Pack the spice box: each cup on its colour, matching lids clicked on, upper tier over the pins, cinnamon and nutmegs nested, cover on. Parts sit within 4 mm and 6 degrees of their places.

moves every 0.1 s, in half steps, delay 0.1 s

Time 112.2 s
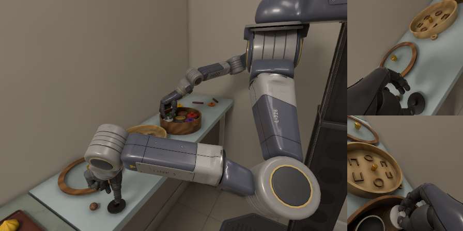C523 R492596471489599500401489501006t515535624i523556625m507556625r489543556l478541551e589544516 L457598348500600500559500419032t515477625i523430626m507430625r490460566l479461559e544562309

hold
hold
R504502502t502516494i499492497m499492496
R504500502t501506498i499497499m500497499
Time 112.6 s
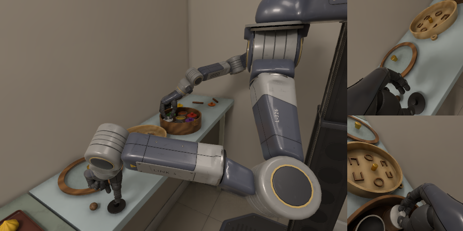C523 R493596471490599501401490501006t515535624i523556625m507556625r489543556l478541551e589544516 L458598348500600500559500419032t515477625i523430626m507430625r490460566l479461559e544561309

Rt500499500i500501500m500501500
Rt500498500i499502500m500502500
Rt500497500i500503500m500503500
R505496504t500496500i500504500m500504500
R505478513t500489501i500511500m500512500r500498503l500499503
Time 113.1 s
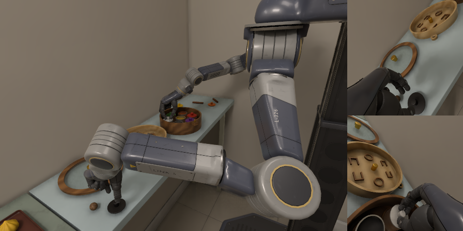C523 R493596471490599501401490501010t515533624i523559625m507559625r489543556l478541551e589544516 L457598348500600500559500419032t515477625i523430626m507430625r490460566l479461559e544561309

R508458530m500510500r500498506
R516452560501500497500t500495500i500506500m500506500r501498506l501497504e528458528
R524460588r500500502l501499504e544454532
R524474604501500497500t500501500r500500502l501500504e554462529
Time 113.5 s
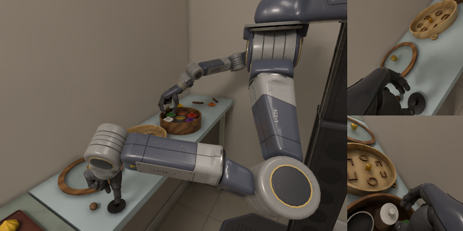C523 R494590478491600501400491501030t515524625i524569625m507569625r490540561l478540554e592539520 L457598348500600500559500419032t515477625i523430626m507430625r490460566l479461559e544561309

R524488609498500497500r500500502e552472521
R524494609498500497500l500500502e546480515
R524498609500500496500r500500502e541486511
R526502608500500496500r500500502e532492507
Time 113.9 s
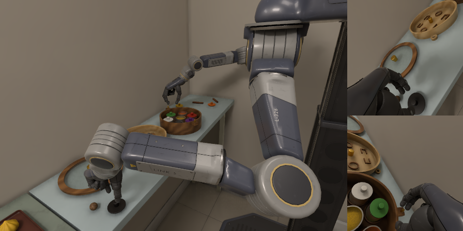C523 R499586501493600500400493501029t515525625i524569625m507569625r490540564l479539558e604532525 L458598348500600500559500419032t515477625i523430626m507430625r490460566l479461559e544561309

R526506608500500496500r500500502e525498504
R526512608500500496500l501500501e516506500
R525516606500500496500e508510498
R524526604500500496500e500516496
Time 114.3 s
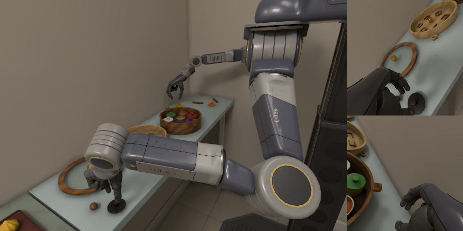C523 R504587522496600500400496501029t515525625i524569625m507569625r490540566l478539559e610532526 L458598348500600500559500419032t515477625i523430626m507430625r490460566l479461559e544561309

R523536595502500496500e490520494
R516542567
R511542538502500499500
R506526515 L502500499
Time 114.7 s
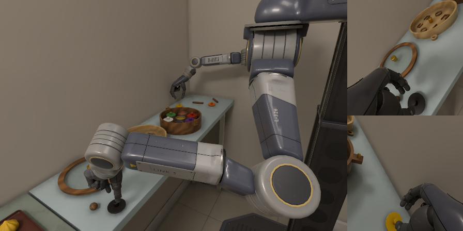C523 R509594543499600500400499502029t515525625i524569625m507569625r490540566l479539560e609536524 L458598348500600500559500419032t515477625i523430626m507430625r490460566l479461559e544561309

hold
R502498499
hold
R502500499t500505500i500496500m499496500
R500512500i500495500m499495500
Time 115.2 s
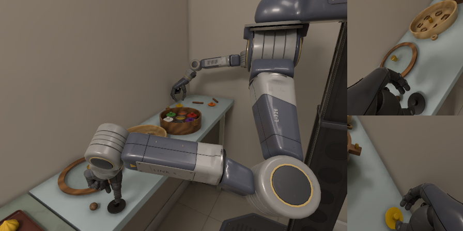C523 R509598546500600500400500501029t515525625i524569625m507569625r490540566l479539560e609538524 L457598348500600500559500419032t515477625i523430626m507430625r490460566l479461559e544561309

R500526500t500505500i500495500m500495500
R502532499t500505500i500495500m500495500
R502530499t500504500i500495500m500495500
R502520499t500505500i500495500m500495500
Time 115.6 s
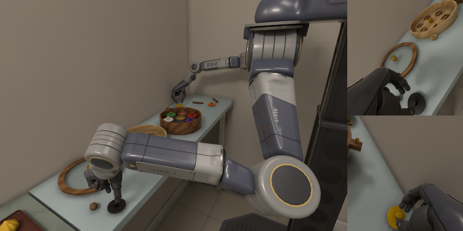C523 R509602547500600500400500501019t515530625i524564625m506564625r490540566l479539560e608540523 L457598348500600500559500419032t515477625i523430626m507430625r490460566l479461559e544561309

R502510499t500505500i500494500m500495500
Rt500505500i500494500m500495500
Rt500500499i500499500m500494500
Rt500507498i499497499m500498499
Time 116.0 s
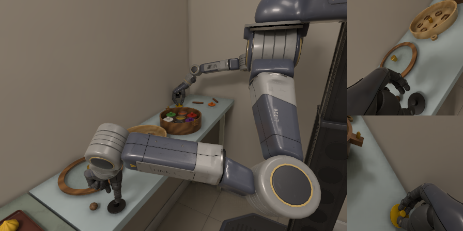C523 R509606546500600500400500501009t515534625i524558626m506558626r490540566l479539560e607542522 L458598348500600500559500419032t515477625i523430626m507430625r490460566l479461559e544561309

Rt501515495i498493497m500495496r500500497l500500498
Rt501518494i498492497m499494496
Rt502518494r500500497l501500497
Ri499492497r500500497
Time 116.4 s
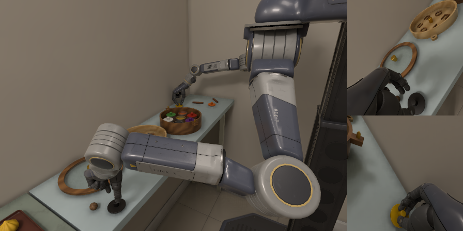C523 R509606546500600500400500501006t515536624i524557626m506557625r490540564l479539558e607542522 L457598348500600500559500419032t515477625i523430626m507430625r490460566l479461559e544561309

Ri499491497m500493497r500500497l501500497
Rt502517494r500500497
R502496499
R502476492t502518493i497491496m500492496r500501497l500500498e502484508
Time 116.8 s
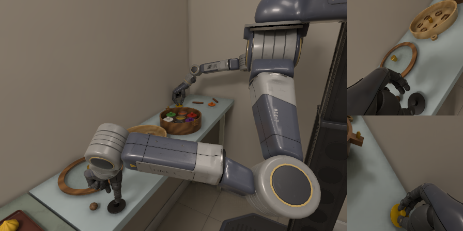C523 R509606547500600500400500501006t515536624i525557626m506557625r490540560l479539555e607542522 L457598348500600500559500419032t515477625i523430626m507430625r490460566l479461559e544561309

R502452483500498500500i497490496l500500498e512470512
R503438457
R503438429500498500500t502519493r499501498l500501498
R500448409500496500500t503520493i498489496m499491496
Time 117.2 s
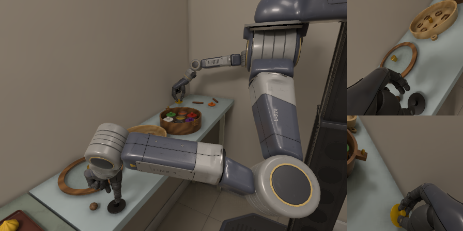C523 R509596540500600500400500500006t515536624i524557626m506557625r490541558l479539553e610537524 L457598348500600500559500419032t515477625i523430626m507430625r490460566l479461559e544561309

R501462402500494500500t503521492m499491495e511476507
R501474398500494500500r500502499l500501499e501478506
R501480395497496499500i497488495e493484504
R500486393497496499500e485490502
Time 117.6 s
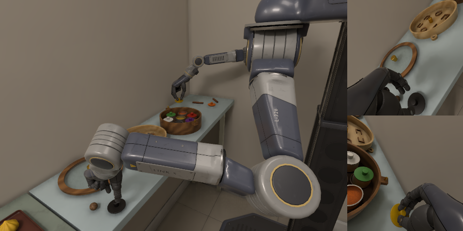C523 R509588518500600501400500497005t515537624i524557626m506557625r490542556l478541551e613532526 L457598348500600500559500419032t515477625i523430626m507430625r490460566l479461559e544561309

R500490393500494500500e479494500
R500494393500494500500e474498499
R501498395498494501500
R501508395
